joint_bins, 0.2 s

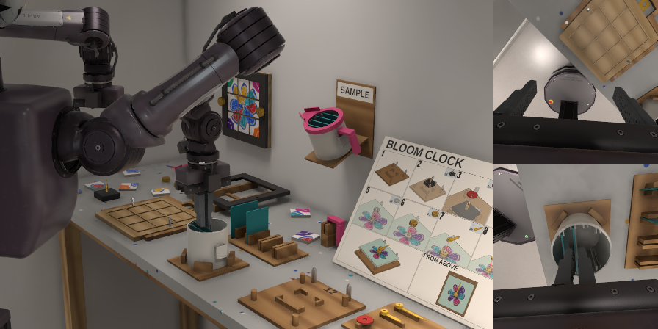R joints -9 127 6 136 -59 21 98, 340 -315 105, 0 0 -100, 75 -66 0, 6. L joints 130 0 -116 74 -78 45 159, 512 -14 233, 0 0 -100, 0 -100 0, 110. Torso joints 686. Base. Camera -1056 -717 652, 94 21 -28, 21 -98 0

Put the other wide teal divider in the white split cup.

133 131 134 121 122 141 140 40 128 127 128 127 128 128 128 255 128 128 128 128
